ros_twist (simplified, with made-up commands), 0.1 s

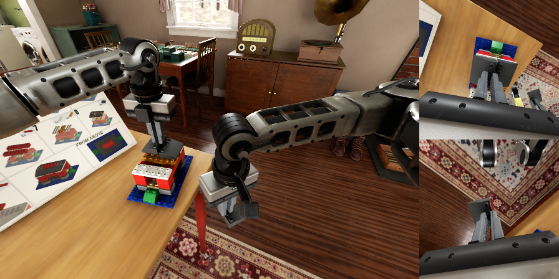R 324 -122 33, 0 0 -100, -20 98 0, 9. L 524 7 120, 0 0 -100, -46 -89 0, 9. Base. Camera 123 -24 409, 76 -22 -62, -28 -96 0

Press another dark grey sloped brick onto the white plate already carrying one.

right_twist: {linear: {x: 0.000, y: 0.000, z: 0.000}, angular: {x: 0.00, y: 0.00, z: 0.00}}
right_gripper: {position: 0.000}
left_twist: {linear: {x: 0.001, y: -0.004, z: 0.001}, angular: {x: 0.00, y: 0.00, z: 0.00}}
left_gripper: {position: 0.000}
cmd_vel: {linear: {x: 0.000, y: 0.000}, angular: {z: 0.00}}
